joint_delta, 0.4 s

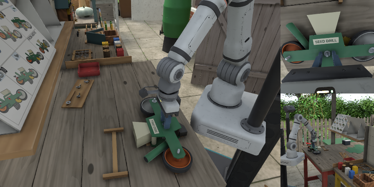R joints -65 14 125 0 41 23, 228 367 71, 0 0 -100, 67 -74 0, 32. Torso joints 453. Base. Camera 51 865 568, 41 -71 -57, -87 -50 0

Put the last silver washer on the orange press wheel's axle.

R512475480495538492500 B500500500
